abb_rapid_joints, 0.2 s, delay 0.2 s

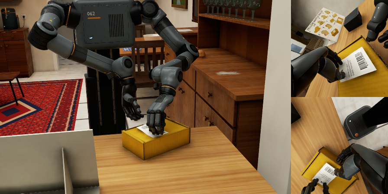R joints 74 30 -108 116 35 -63 -80, 453 63 114, 81 32 -50, -46 -18 -87, 21, tips 16 28 123, 25 66 125, 6 66 124, -14 66 121. L joints 23 40 -42 100 43 -48 -12, 581 119 89, 16 6 -98, -57 82 -5, 23, tips 17 -27 124, 25 -67 124, 6 -67 124, -14 -67 121. Torso joints 763. Base. Camera 1692 -204 589, -93 23 -30, 25 97 -3
T_ROB_R: MoveAbsJ [74.3,30.5,-107.6,115.8,34.7,-63.4,-80.2], vmax, fine, tool0;
T_ROB_R: g_MoveTo 21.1;
T_ROB_R: Set_thumb [16.3,28.2,123.1];
T_ROB_R: Set_index [25.2,65.8,124.6];
T_ROB_R: Set_middle [5.6,65.6,124.4];
T_ROB_R: Set_ring [-14.3,66.0,121.2];
T_ROB_L: MoveAbsJ [22.8,40.1,-42.2,100.2,43.3,-48.5,-12.4], vmax, fine, tool0;
T_ROB_L: g_MoveTo 23.5;
T_ROB_L: Set_thumb [17.1,-27.0,123.8];
T_ROB_L: Set_index [25.4,-67.1,124.3];
T_ROB_L: Set_middle [5.6,-67.0,124.3];
T_ROB_L: Set_ring [-14.4,-67.0,121.3];
Set_torso [763.0];
Set_base [0.0,0.0,0.0];

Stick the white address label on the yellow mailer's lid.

T_ROB_R: MoveAbsJ [69.1,28.5,-111.9,112.4,27.4,-62.0,-77.0], vmax, fine, tool0;
T_ROB_R: g_MoveTo 24.3;
T_ROB_R: Set_thumb [17.1,26.5,123.1];
T_ROB_R: Set_index [25.2,67.5,124.6];
T_ROB_R: Set_middle [5.6,67.4,124.5];
T_ROB_R: Set_ring [-14.2,67.6,121.2];
T_ROB_L: MoveAbsJ [22.6,40.0,-42.4,99.3,43.7,-47.7,-13.0], vmax, fine, tool0;
T_ROB_L: g_MoveTo 25.4;
T_ROB_L: Set_thumb [17.5,-25.9,124.3];
T_ROB_L: Set_index [25.4,-67.7,124.2];
T_ROB_L: Set_middle [5.6,-66.4,124.8];
T_ROB_L: Set_ring [-14.8,-66.9,121.3];
